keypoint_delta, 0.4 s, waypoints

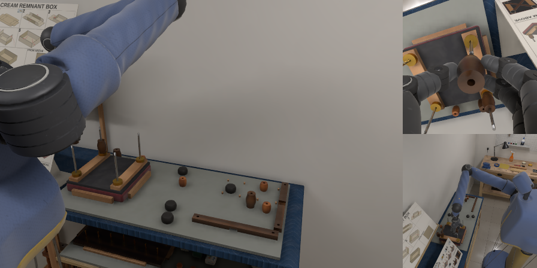R -491 537 1172, 0 100 -1, -79 1 61, 29, tips 0 -27 176, 15 24 178, -15 25 178. Base. Camera 801, 0 41 91, 100 -1 0

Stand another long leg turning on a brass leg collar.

R492502494490499507515500488t500508498i500494498m500494498 B500500500
